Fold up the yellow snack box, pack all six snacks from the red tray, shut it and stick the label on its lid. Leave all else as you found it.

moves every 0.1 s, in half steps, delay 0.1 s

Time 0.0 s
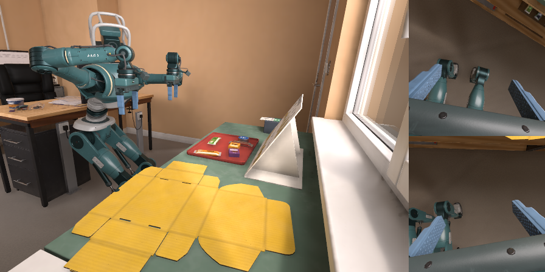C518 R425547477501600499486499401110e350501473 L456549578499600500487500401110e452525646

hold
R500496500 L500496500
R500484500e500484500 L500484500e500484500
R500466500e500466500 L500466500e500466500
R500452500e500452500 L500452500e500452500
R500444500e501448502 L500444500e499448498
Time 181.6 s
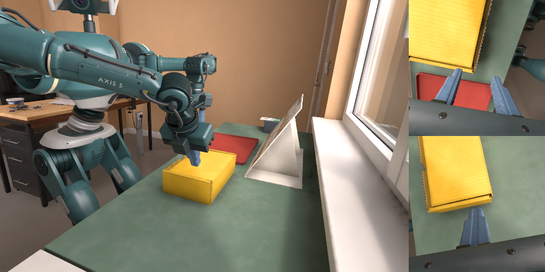C518 R497560383520586546591500460000e415493348 L492557452500600500408500540044e502500526

hold
hold
B500502500
B500507500
B500514500
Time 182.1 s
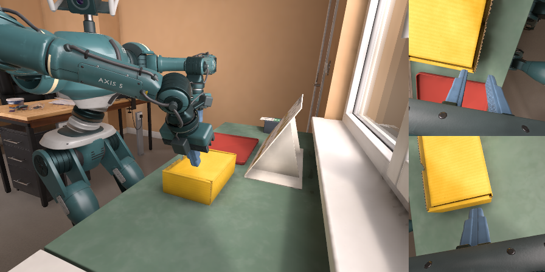C518 R497560383520586546591500460000e415493348 L492557452500600500408500540031e503500526

B500522500
B500528499
B500533499
B500534500
B500533500
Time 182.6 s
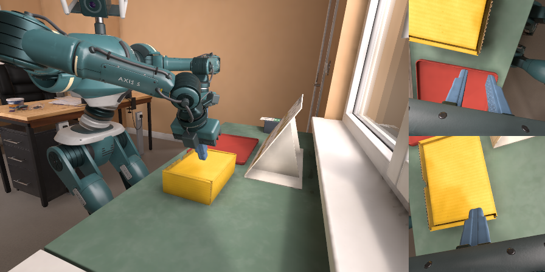C518 R502560395520586546591500459000e419493359 L497557464500600500409500540031e507500537

B500530500
B500526499
B500519500
B500512500
hold
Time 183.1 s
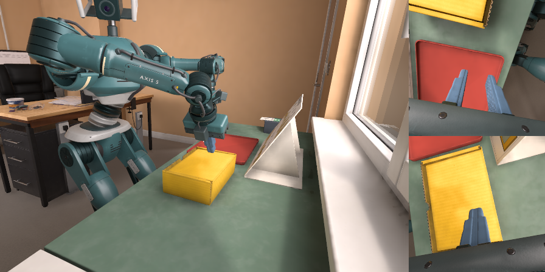C518 R508560408520587546591500459000e425493372 L503557477500600500409500540031e513500550

hold
hold
hold
hold
L520502531499498492500
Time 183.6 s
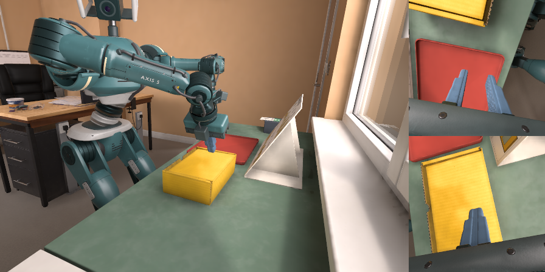C518 R508560408520586546591500459000e425493373 L503557477500600500409500540031e514500551

L542504561498496484500
L558506587497496480500
L562506592496496478500
L564506598497496475500
L564506598497494474500e460500600
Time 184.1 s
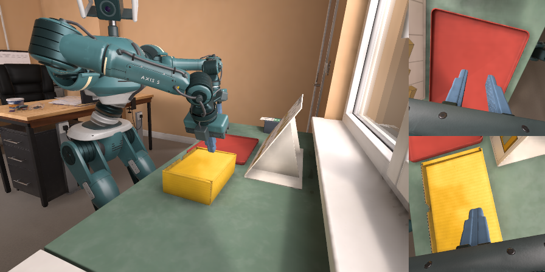C518 R508560408520586546591500459000e426493373 L515558495515599497408515537031e511500568

L566506597497494474500e454498594
L566506597497496475500
L564506598497496475500
L564506598497494475500
L564504598497494475500
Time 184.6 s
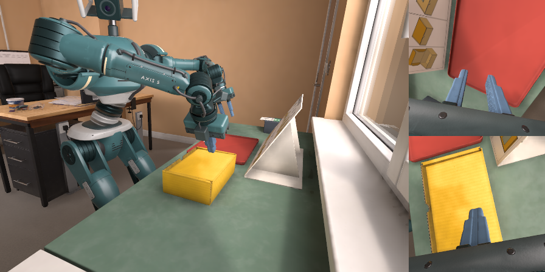C518 R508560408520586546591500459000e426493373 L532560521537593496413537533031e498501594

L564504598499494475500
L564504598499494475500
L564504598497494474500
L564504598497496474500
L564502598497496475500
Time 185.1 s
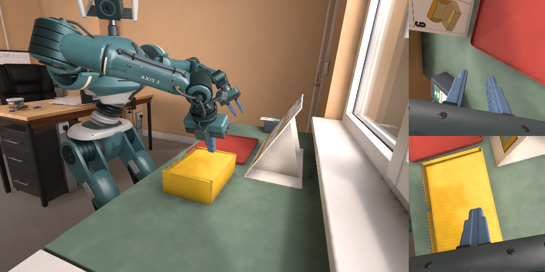C518 R508560408520586546591500459000e426493373 L549561546557582496422556527031e480503610

L564502598497494475500
L564502598495494476500
L562504599495496474500
L563502601497496474500e474502512
L562502599497494475500e485506506
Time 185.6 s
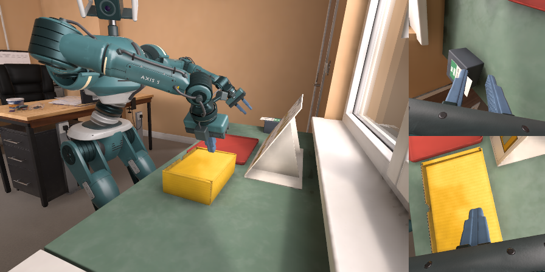C518 R508560408520586546591500459000e426493373 L564562569573569496434571523031e468502617

L561502595497494475500e496506501
L553502585496496478500e504502499
L543500570498496482500e508502497
L526500542e508502497
Le504502499
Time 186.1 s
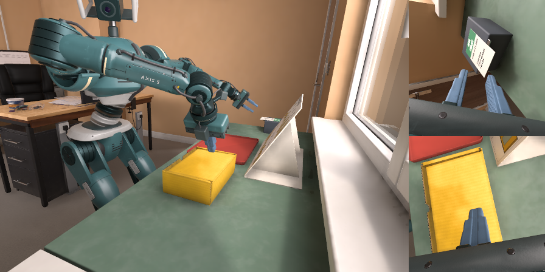C518 R508560408520586546591500459000e425493373 L579562594586552498449584519031e467503618

L502500499499500498500
hold
hold
L503508503497498492500
L505518507494498485500
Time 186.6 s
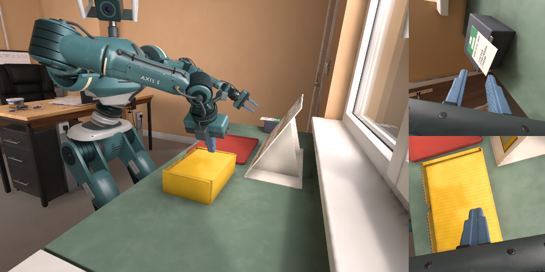C518 R508560408520586546591500459000e425493373 L579562594586550498451585518031e467503617

L503526509493500481500
L503528508493500481500
L503528508493500481500
L504528505492500479500
L509534507490500474500
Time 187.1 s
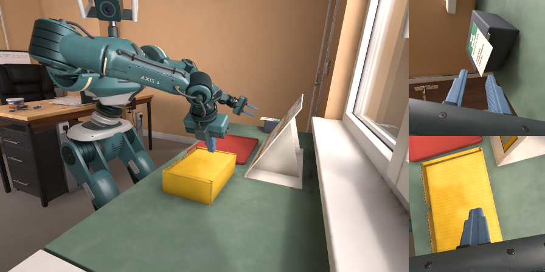C518 R508560408520586546591500459000e425493373 L580569597593536496465593513031e470505616

L517536500490502472500
L528530490491502476500
L536516482493500486500
L540506481e543512467
L536500487499500498500e530508476
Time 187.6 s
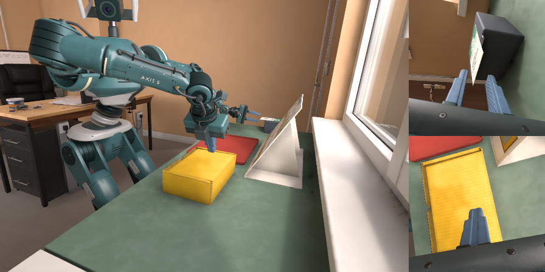C518 R508560408520586546591500459000e425493373 L587576595598517493483598506031e482511608

L523498492e516502486
hold
L502498499
hold
hold
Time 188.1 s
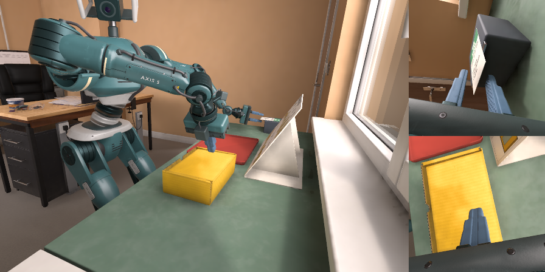C518 R508560408520586546591500459000e425493373 L591576593598516493484598507031e486512605

hold
L500500500500500500469
hold
hold
hold
hold
